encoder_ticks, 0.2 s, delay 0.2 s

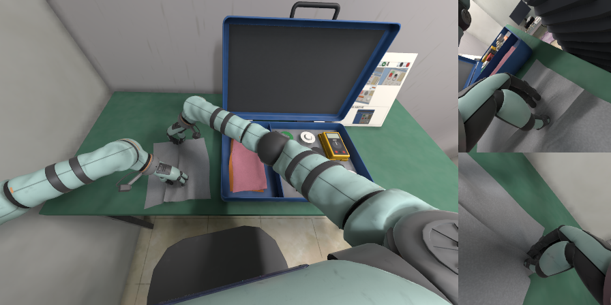R joints 70 6 -46 48 90 -69 -23, 564 100 792, 1 0 -100, 18 98 0, 0, tips 14 35 103, 17 47 104, 4 46 104. L joints 53 58 -62 113 109 -63 -31, 381 113 793, 0 -1 -100, 20 98 -1, 26, tips 13 -20 105, 18 -61 106, 3 -56 106. Torso joints 216. Base. Head -12 49. Camera 149 -14 1324, 52 -13 -85, -20 -98 3
2845,2119,1529,2595,3068,1258,1792,0,14,35,103,17,47,104,4,46,104,2648,2705,1340,3328,3284,1331,1691,26,13,-20,105,18,-61,106,3,-56,106,216,0,0,2048,1917,2603

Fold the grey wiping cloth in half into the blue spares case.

2845,2118,1529,2594,3068,1258,1792,0,15,45,99,17,39,101,4,44,103,2646,2702,1338,3328,3277,1333,1694,3,14,-37,100,17,-47,103,3,-50,104,216,0,0,2048,1916,2603
